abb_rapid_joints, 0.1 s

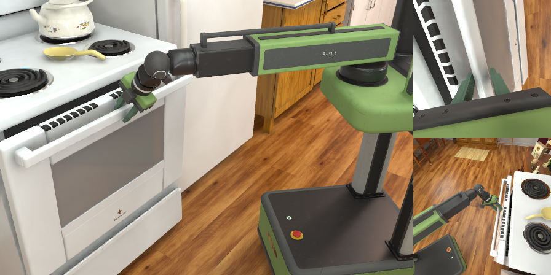R joints -8 142 -33 -68 -30, 818 -19 812, 44 -44 -78, -55 55 -62, 36. Torso joints 513. Camera 736 1192 1451, -13 -84 -52, -99 15 1
MoveAbsJ [-8.2,141.6,-32.5,-68.1,-30.4], vmax, fine, tool0;
g_MoveTo 36.0;
Set_torso [512.8];

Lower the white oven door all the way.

MoveAbsJ [-10.5,122.4,-28.6,-71.8,-29.8], vmax, fine, tool0;
g_MoveTo 31.3;
